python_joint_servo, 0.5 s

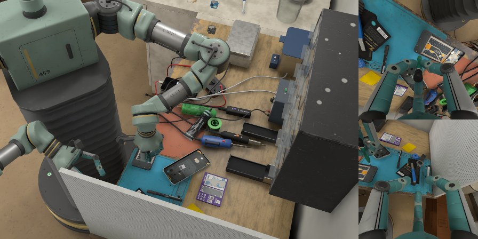R joints 78 31 -126 142 15 -94 -131, 411 -30 142, 71 50 -50, 49 -86 -15, 36, tips 0 -26 146, 23 13 147, -22 12 146. L joints 85 41 -107 125 101 -90 123, 383 171 92, 0 0 -100, -99 -17 0, 6, tips 0 14 146, 10 -5 146, -8 -3 146. Torso joints 377. Base. Camera 1015 -79 1259, -50 29 -82, 48 87 1
right.servo_j([1.355, 0.544, -2.204, 2.482, 0.260, -1.641, -2.282])
right.gripper.move(0.036)
right.move_thumb(0.000, -0.026, 0.146)
right.move_index(0.023, 0.013, 0.147)
right.move_middle(-0.022, 0.012, 0.146)
left.servo_j([1.482, 0.717, -1.869, 2.176, 1.769, -1.578, 2.142])
left.gripper.move(0.006)
left.move_thumb(0.000, 0.014, 0.146)
left.move_index(0.010, -0.005, 0.146)
left.move_middle(-0.008, -0.003, 0.146)
torso.move(0.377)
base.move(0.000, 0.000, 0.000)

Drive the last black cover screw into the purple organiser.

right.servo_j([1.355, 0.544, -2.204, 2.483, 0.261, -1.642, -2.282])
right.move_thumb(0.000, -0.025, 0.146)
right.move_index(0.022, 0.013, 0.146)
left.servo_j([1.521, 0.720, -1.910, 2.187, 1.767, -1.543, 2.682])
left.gripper.move(0.033)
left.move_thumb(0.000, -0.017, 0.125)
left.move_index(-0.018, 0.017, 0.121)
left.move_middle(0.018, 0.018, 0.121)
